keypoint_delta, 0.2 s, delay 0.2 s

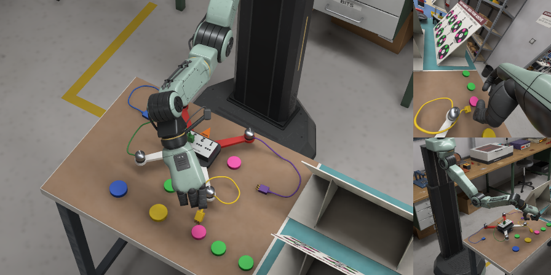R -14 1529 904, 14 99 -4, 24 -8 -97, 15, tips 22 33 129, 23 80 131, 7 53 90, -14 49 80. Camera 1650, 0 81 58, 100 0 0

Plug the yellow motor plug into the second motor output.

R507543493466501476487500496t500500500i500499500m500500500r500500500
